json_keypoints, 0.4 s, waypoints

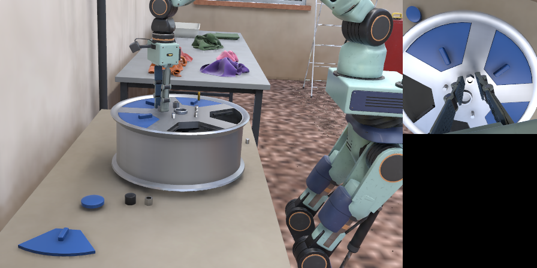R 617 81 208, 0 0 -100, 54 -84 0, 30. Base. Camera 432 1375 567, 4 -94 -33, -100 -6 5
{"arm": {"points": [616.5, 81.4, 327.9, 603.2, 102.3, 207.8, 630.1, 60.0, 207.9]}, "base": [0.0, 0.0, 0.000]}

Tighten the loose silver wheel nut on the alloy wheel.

{"arm": {"points": [617.0, 80.4, 328.0, 592.0, 81.9, 208.0, 642.1, 78.7, 208.0]}}
